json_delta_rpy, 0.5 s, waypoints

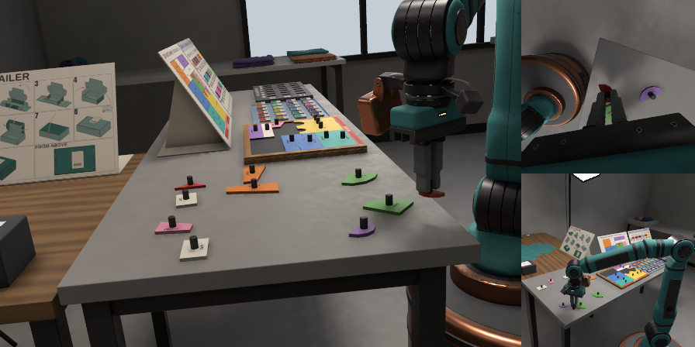R 297 479 67, 0 0 -100, 72 69 0, 11. Camera 377 1248 331, 21 -93 -30, -98 -19 -9

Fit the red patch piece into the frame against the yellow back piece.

{"arm": {"position": {"x": 62.6, "y": -139.1, "z": 22.0}, "rotation": {"roll": 0.1, "pitch": 0.0, "yaw": 33.8}, "grip": 0.00}}
